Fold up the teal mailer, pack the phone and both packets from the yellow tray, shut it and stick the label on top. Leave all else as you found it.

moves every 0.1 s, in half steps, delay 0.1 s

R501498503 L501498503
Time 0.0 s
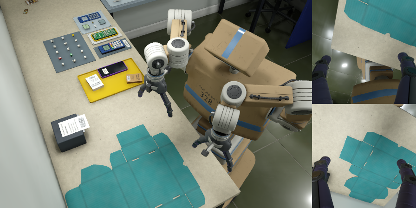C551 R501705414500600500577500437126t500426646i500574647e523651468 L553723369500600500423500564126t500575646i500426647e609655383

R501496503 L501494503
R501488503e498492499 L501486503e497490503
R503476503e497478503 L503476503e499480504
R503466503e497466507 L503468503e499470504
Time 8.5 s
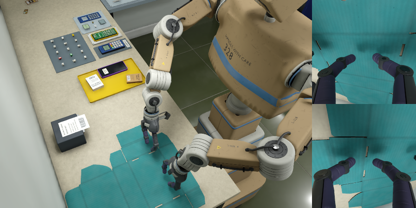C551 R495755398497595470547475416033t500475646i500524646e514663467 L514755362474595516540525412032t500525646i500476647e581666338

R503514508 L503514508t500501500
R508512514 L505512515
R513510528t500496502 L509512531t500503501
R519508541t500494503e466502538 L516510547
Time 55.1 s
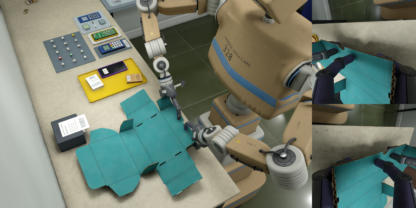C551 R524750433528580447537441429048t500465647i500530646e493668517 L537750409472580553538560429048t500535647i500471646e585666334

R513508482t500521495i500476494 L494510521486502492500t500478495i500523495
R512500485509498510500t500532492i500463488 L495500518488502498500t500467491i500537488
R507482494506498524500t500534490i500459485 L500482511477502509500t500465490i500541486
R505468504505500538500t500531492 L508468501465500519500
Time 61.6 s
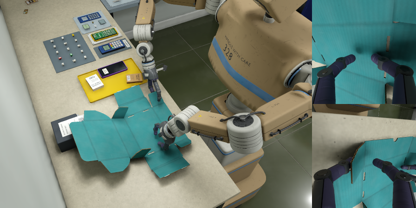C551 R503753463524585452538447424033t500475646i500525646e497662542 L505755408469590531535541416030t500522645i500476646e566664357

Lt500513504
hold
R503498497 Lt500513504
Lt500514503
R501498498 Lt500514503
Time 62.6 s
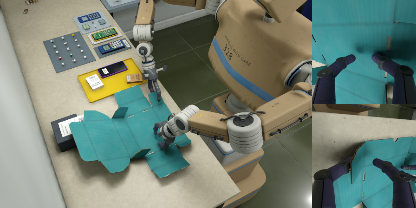C551 R503752463524585452538447424033t500475646i500525646e497662542 L505755408470590532535541416031t500523646i500476646e565664357

R504462491 Lt500516503
R510470478
R514474473496500499500
R516478474489500494500
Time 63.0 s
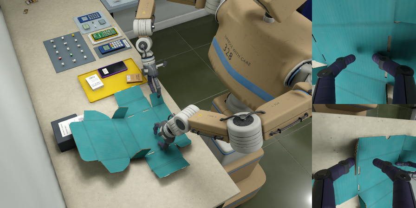C551 R503744461524584452538447424033t500475646i500525646e497658542 L505755408469590532535541416031t500524646i500476646e565664357

R516484474480500490500
R516490476475500488500
R513494477473500487500
R514498475478500490500
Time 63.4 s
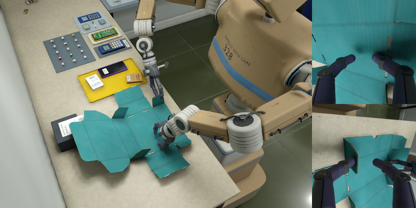C551 R506742455530575440533434433034t500475646i500525646e498663545 L505755408469590532535541416031t500524646i500476646e565664357

R515504472488500493500
R520510465498500499500
R521518461509500505500
R521524463518500509500e480494435
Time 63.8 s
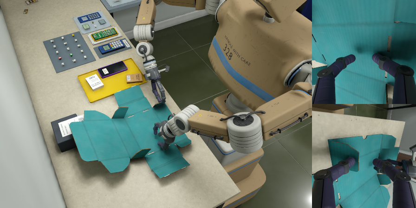C551 R509743449532570436531428438034t500475646i500525646e496666540 L505755408469590532535541416031t500524646i500476646e566664357

R519530467527500514500
R516530474528500515500
R511524483521500512500
R506516489512500507500
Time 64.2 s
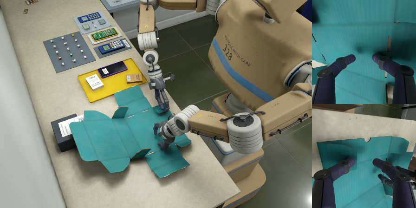C551 R513750443525583450537443426033t500475646i500525646e493664525 L505755408469590532535542416031t500524646i500476646e565664357

R503508497 Lt500515502
R497490507503500508500
R488464521504502519500t500500501
R478450535505502526500
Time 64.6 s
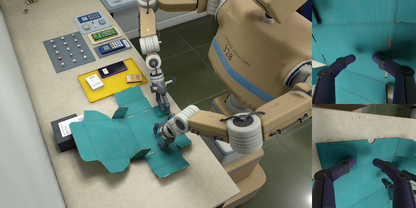C551 R512751443521586453540449424033t500476646i500525646e493661525 L505755408469590532535542416032t500524645i500476646e565665357

R474456546510502523500
R468472546516502519500t500499500 Lt500514503
R457484541520502516500
R451492522517502511500e500472483 L508488497e498488499
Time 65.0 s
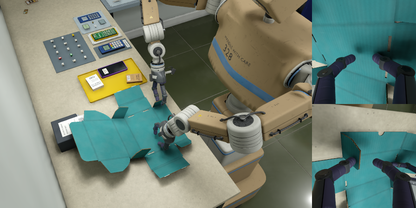C551 R505743453506592460546462420033t500475647i500525646e494653529 L505755408469590532535542416032t500524645i500476646e565665357

R453496495e499484480 L512452496501500498500t500514504e505462491
R459498474498500499500e498500478 L526424493505500498500t500509502e518450470
R466500466494498498500e496504488 L552420488508500497500t500494499e533450453
R472504461493498497500 L572438478508500495500t500489498
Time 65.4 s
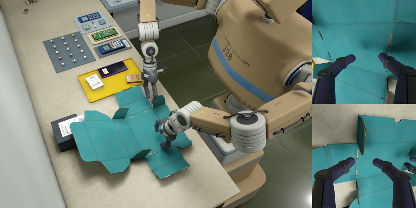C551 R494743451504593464546467418034t500475647i500525646e493651524 L509745407471590533536543417045t500537648i500476646e569655350

R481506454493500497500 L585464468513500494500t500490498
R489510451491500496500 L592482460517502496500
R496518454491498496500 L594498455517502494500
R499526463493498497500 L582520458515502493500t500499500
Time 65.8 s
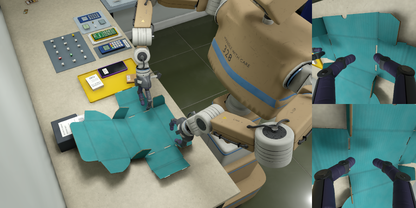C551 R490745442507591459546461420034t500475647i500525646e493656519 L526738400473587541537549421034t500526646i500476646e585654335

R501536479 L559548469510502495500e544534468
R503540493 L526556493505500498500
R503540499 L499544521
R503532503 L491524531
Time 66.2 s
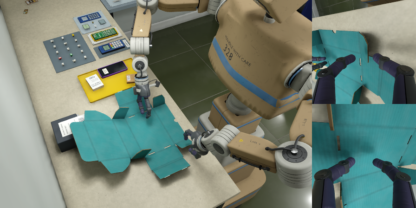C551 R490754437508590457546459422034t500475647i500525646e493662514 L536748396476585547538553424033t500525646i500476646e589661332

L493506519
Rt500496501
Rt500494502
Rt500493502 L502498501
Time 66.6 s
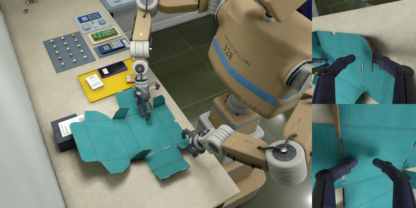C551 R490756438507590457546459422029t500480645i500525646e493662514 L535750399476585547538553424033t500525646i500476646e587663333

Rt500492502
R504506501t500491503 L500494504500502500500
Rt500491503 L497486507
Rt500490503 L493480512500502500500
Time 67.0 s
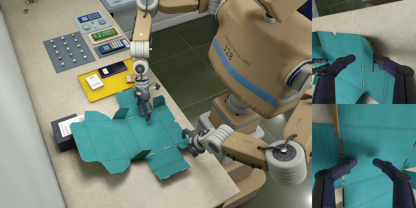C551 R490756437507590457546459422029t500479644i500525646e493662514 L534749400476585548538553424033t500525646i500476646e587662333

Rt500489503 L492474516
Rt500488503 L490474522502500501500
Rt500487504 L490474526506500502500
Rt500487504 L489478528511500506500
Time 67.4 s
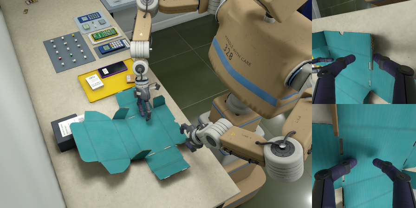C551 R490755437507590457546459422030t500478644i500525646e493662514 L532744404476584549537555425033t500526646i500476646e585660335

Rt500486504 L490484526518500509500t500499500
Rt500486504 L491490524524500511500
Rt500485504 L490494522527500514500
L489500524521500512500
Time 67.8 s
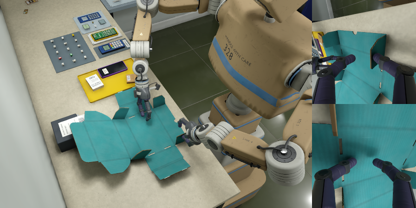C551 R490755437507590457546459422031t500478645i500525646e493662514 L529742409470573561532568435033t500526646i500476646e588666333

Rt500485503 L487504529512500507500
Rt500484503 L484510537502500501500t500499499e471510521
L483518540491500496500
L483526539482500491500t500499499
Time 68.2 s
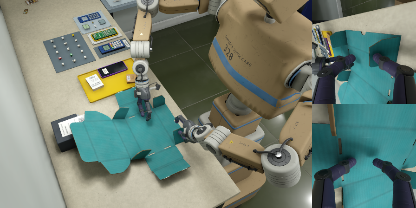C551 R490755437507590457546459422031t500477645i500525646e493662514 L526743415469570564531572437033t500525646i500476646e586669334

Rt500483503 L485530535473500486500t500499500
L487530527471500487500
L493524519478500491500
L496518511487498495500
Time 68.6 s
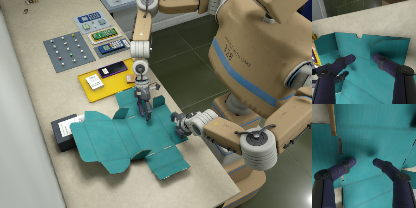C551 R490755437508590457546459422031t500477645i500525646e493662514 L523750421475583551536556426032t500524645i500476646e573667346

L500508504
L504492495492500505500t500501501
L509474486482500519500
L514464480472498528500e498456499
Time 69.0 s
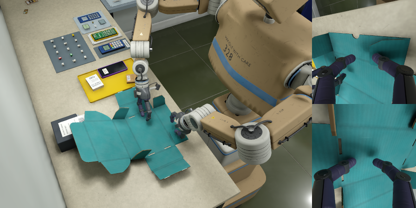C551 R490755437508590457546459422031t500477645i500525646e493662514 L523751421474586544536552422032t500524646i500476646e570666350

L518468475467496530500t500501500
L517474472465494525500
L517480468464492523500t500501500
L515488467462490520500
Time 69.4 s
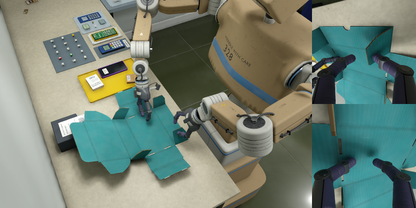C551 R490755437508590457546458422032t500477645i500525646e493662514 L527744414453586519529536411033t500525646i500476646e567656353

L514496469462488516500
L511502472459484512500
L507510477459480508500
R503490510501502503500 L502510484467482507500
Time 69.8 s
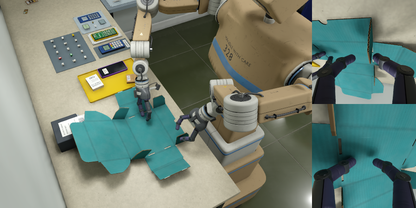C551 R490755437508590457546458422032t500477645i500525646e493662514 L528745407444583495534517407033t500526646i500476646e561653367

R505454515504504506500 L503504493483490504500
R510436523508506514500 L503500497
R516446536512506526500t500506499
R521468546513506533500t500512498
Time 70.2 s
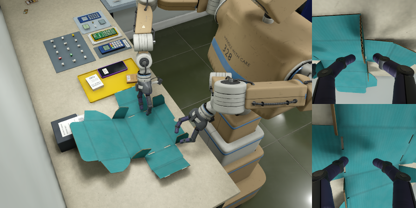C551 R491746442496592462547468418045t500463648i500525646e493654517 L528746405443580482539508408033t500526646i500476646e557654381

R525484546510506536500t500512498e503470486
R534494541507508537500
R543502533503508537500
R545508528499508536500
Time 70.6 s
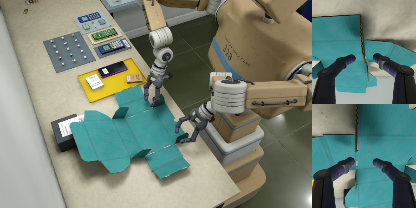C551 R497744452470589467549485414034t500474646i500525646e494650512 L528746406443580482539507408033t500526646i500476646e557654382

R546510524497506535500
R541506516497504531500
R524500505497502518500
hold
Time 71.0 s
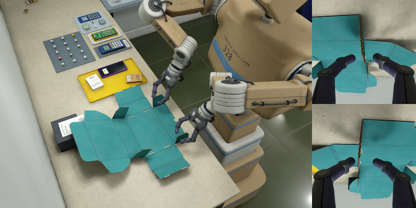C551 R504746455453581466550492413034t500474646i500525646e498653491 L528746405443580482539507408033t500526646i500476646e557654382

hold
hold
R504498500
Rt500503500i500498500 Lt500497500i500502501
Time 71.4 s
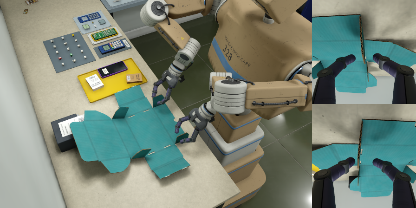C551 R504746455451580466549493413034t500474646i500525646e500653486 L528746405443580482539507408033t500526646i500476646e557654382

Rt500505500i500495500 Lt500494500i500504501
Rt500505500 Li500505500
Rt500505500i500495500 Lt500494500i500506500
Rt500505500i500495500 Lt500494500i500506500
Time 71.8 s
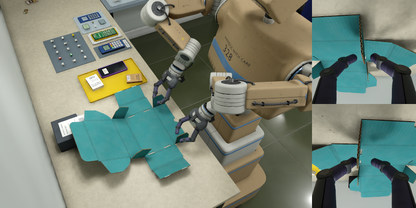C551 R504746455451581466549493413025t500479646i500521646e500653486 L528746405443580482539507408024t500520646i500480647e557654382

Rt500505500i500495500 Lt500494500i500506500
Rt500505500i500495500 Lt500494500i500506500
Rt500505500i500495500 Lt500494500i500506500
Rt500505500i500495500 Lt500494500i500506500
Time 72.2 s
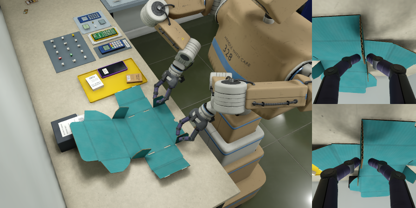C551 R504746455451581466549493413011t500486646i500514647e500653486 L528746405443580482539507408007t500511646i500487647e557654382

Rt500506500i500495500 Lt500494500i500506500
Rt500506500i500495500 Lt500495500i500506500
Rt500506500i500495500 Lt500494497i500510496
Rt500501500i500498500 Lt500486492i500522487
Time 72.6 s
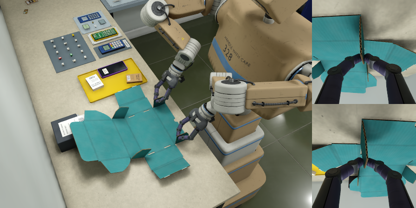C551 R504746455451580466549493413001t500492647i500510647e500653486 L528746405443580482539507408000t500507647i500491648e557654382

Rt500507496i500490495 Lt500479486i500532478
Rt500515491i500477487 Lt500478486i500532478
Rt500523486i500468479 Lt500478487i500532479
hold
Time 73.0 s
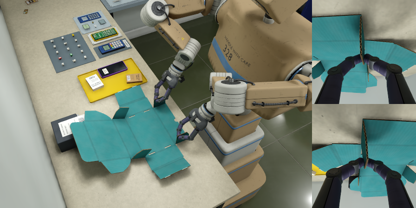C551 R504746455451581466549493413000t500494645i500508646e500653486 L528746405443580482539507408000t500506645i500493646e557654382

R501498503t500521488 L501498503501500498500
R498500506501500498500 L500500506
R492500503506500489500 L494500504504498491500
R488498498510500480500 L488498498509498482500
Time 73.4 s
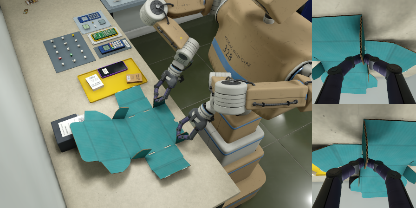C551 R503746456452581467548493413000t500495645i500508646e499653488 L528746406445581483540507408000t500506645i500493646e557654381

R480496490513500473500 L481496488513500471500e518484430
R476496484517498466500 L474496484518500464500e523484429
R471498480520498458500 L468498483522500459500e519494443
R468500482522498453500 L467500481523500455500e513500464
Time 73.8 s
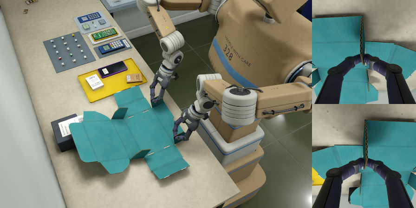C551 R498746453474594479547493412000t500495645i500508645e494649507 L523746404468594492543507410000t500505645i500493646e561651367

R466506483523500451500 L467506481524502454500
R468510483523500451500 L467510481526502454500
R470514482516500463500 L470514484520500465500
R474518484510500480500 L472518485512500481500
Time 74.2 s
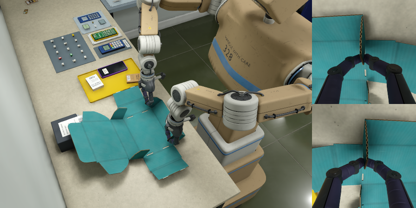C551 R492747450503600492544492411000t500495645i500508645e495650504 L517747401496600507544509411000t500505645i500493646e561652367

R477524487505500491500 L475524486505500491500
R478526490501500496500 L480526486501500496500
R480528490501500496500 L481528488501500496500
R485528490501500496500 L482528491501500496500
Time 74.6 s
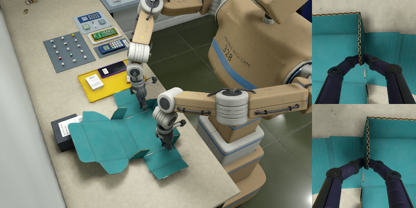C551 R486752448512599496544491410000t500495645i500508645e497655495 L511752398504599512545509411000t500505645i500493646e557659377

R488524491501500498500 L488522493
R495518496 L496516494
R514508486499500504500 L516508487497498503500
R534500472497500507500e506494485 L537500471495498507500
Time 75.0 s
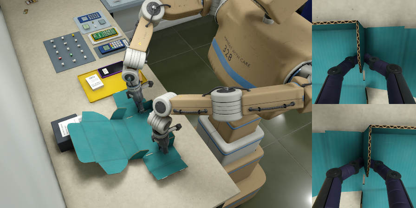C551 R485756445512599496544491410000t500495645i500508645e498658491 L509756396505599512545508411000t500505645i500493646e557663379

R548494463496498509500e506492483 L551494462495498509500
R554490459496498509500e509498482 L556490459496498509500
R554492460496500509500e510500478 L555490461496500509500
R549492461494500511500 L550490463495500509500
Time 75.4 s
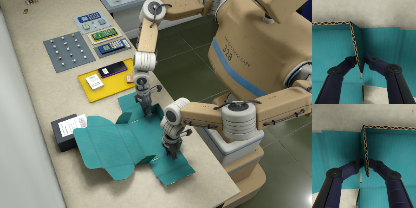C551 R493754438507600494545492411000t500495645i500508645e499657489 L518754389499600510546509412000t500505645i500493646e562659364

R536492477494500511500 L536492479495500509500
R517494500495500509500 L517494500495500509500
R510490512492500516500 L510488512489500517500
R518482515485500528500 L518480515485500528500
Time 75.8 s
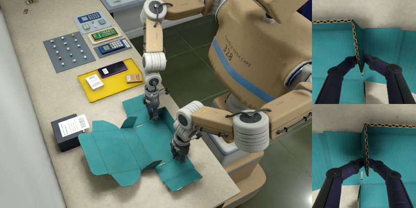C551 R498753435499600491546492411000t500495645i500508645e499655488 L523753386492599506545509411000t500505645i500493646e567656354

R528476517482500536500 L526474516482500536500
R530476516482500536500 L528476515482500536500
R522484510486500525500 L519484512486500525500
L509492505
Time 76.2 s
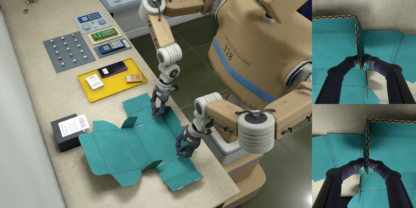C551 R502748438474594477548492413000t500495645i500508645e498652492 L528748388466594493543508410000t500505645i500493646e569653352

R504498501
R502498501500500500500
hold
hold
hold
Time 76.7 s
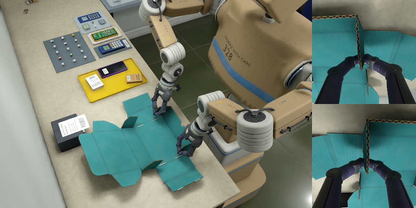C551 R503748438473594477548492413000t500495645i500508645e498652492 L528748388466594492543508410000t500505645i500493646e568653352

hold
R503498503 L501496503
hold
L501498503
Lt500479488i500533478
hold
Rt500514493i500479489
Rt500503499i500495498
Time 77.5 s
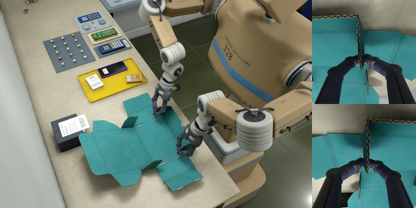C551 R503748438473594477548492413000t500495645i500508645e498652492 L528748389466594492543508410000t500505645i500493646e568653352

Rt500499500i500501500
Rt500497500i500503500
Rt500492500i500506500
Rt500481500i500517500
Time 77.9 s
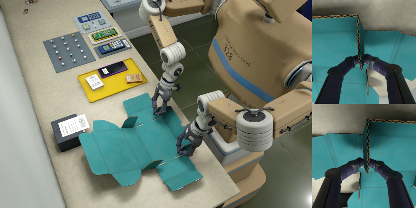C551 R503748438474594477548492413005t500490646i500512646e498652492 L528748389466594492543508410000t500505645i500493646e568653352

Rt500484500i500513500
Rt500491500
hold
hold
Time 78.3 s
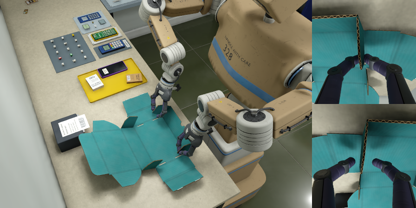C551 R503748438474594477548492413033t500475646i500524646e498652492 L528748389466594492543508410000t500505645i500493646e568653352

R502482501e502484501
R506440496498500499500i500500501e503456508
R512414481496498494500e505442515
R516434442488496481500e502470511 Le499494502
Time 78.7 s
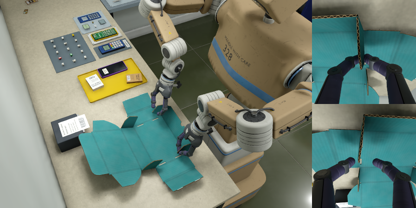C551 R504738436475594475548490413034t500475646i500525647e499644493 L528748389466594492543508410000t500505645i500493646e568653352

R518466406484492470500e498508499
R516484391479492466500e499530487
R516502395479492466500 L502498501
R515538416482492474500
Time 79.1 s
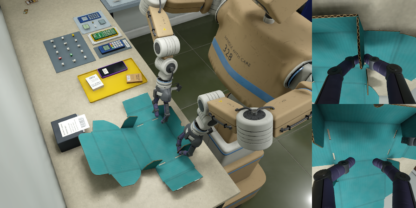C551 R508734414499593462548467418033t500475646i500524647e499648491 L528748389466594492543508410000t500505645i500493646e568653353

R510570440486494482500
R505588470
R503588493
R503570503
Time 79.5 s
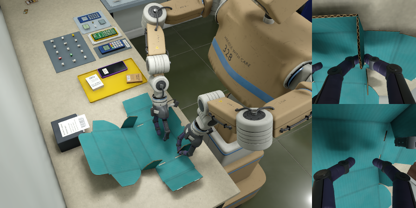C551 R509751406508590457547459422033t500475646i500524647e500663486 L528748389466594492543508410000t500505645i500493646e568652353

R503544503
R503520503
hold
Rt500495503
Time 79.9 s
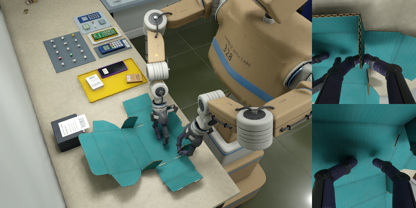C551 R509756406507590457547459422028t500480644i500524647e501667486 L528748389466594492543508410000t500505645i500493646e568652353

Rt500493503
Rt500492504 Lt500486493i500523487
Rt500491504 Lt500497499i500506498
Rt500490504 Lt500501500i500499500
Rt500489503 Lt500503500i500497500
R504510500t500488503 Lt500507500i500494500
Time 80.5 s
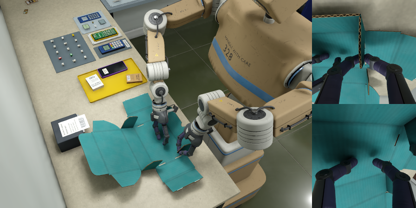C551 R509755406507590457547459422028t500479645i500524647e501667486 L528748389466594492543508410000t500507646i500491647e568652353

Rt500488503 Lt500519500i500483499
Rt500487504 Lt500516500i500486500
Lt500509500i500491500
Rt500486504
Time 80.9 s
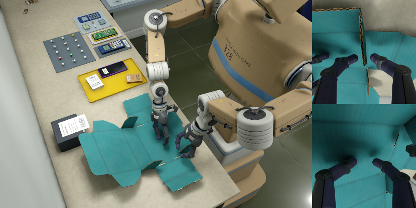C551 R509755406507590457547459422030t500478645i500524647e501667485 L528748389466594492543508410031t500524646i500477647e568653353

Rt500485503
L503484499502500501500
Rt500485503 L505444498504498500500
Rt500484504 L509416486514492497500
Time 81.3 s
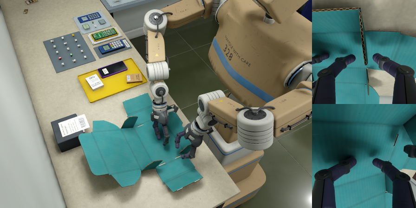C551 R509755406507590457547459422030t500477645i500524647e501667485 L528747389466594493543509410033t500525646i500476647e568652352

L513432460536480490500
L515460433554470486500
R503514503501500498500t500483503 L515478422563464486500
L514486424563464486500
